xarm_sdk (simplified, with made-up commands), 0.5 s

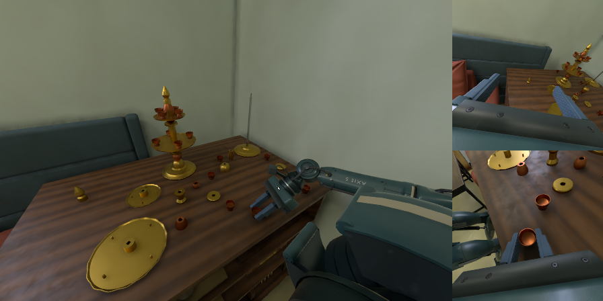R 302 -352 25, 34 65 -68, 89 -46 0, 32. L 468 313 337, 86 -42 -29, -44 -90 0, 110. Base. Head -39 29. Camera 100 -57 441, 68 -55 -48, -63 -78 0
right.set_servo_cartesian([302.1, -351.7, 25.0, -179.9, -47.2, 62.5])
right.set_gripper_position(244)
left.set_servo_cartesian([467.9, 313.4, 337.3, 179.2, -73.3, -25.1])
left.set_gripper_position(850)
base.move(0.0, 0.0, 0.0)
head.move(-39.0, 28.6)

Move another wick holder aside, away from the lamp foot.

right.set_servo_cartesian([303.6, -355.1, 39.8, -179.5, -47.4, 61.2])
right.set_gripper_position(359)
left.set_servo_cartesian([468.2, 312.8, 337.5, 179.3, -73.3, -25.1])
head.move(-39.2, 28.6)
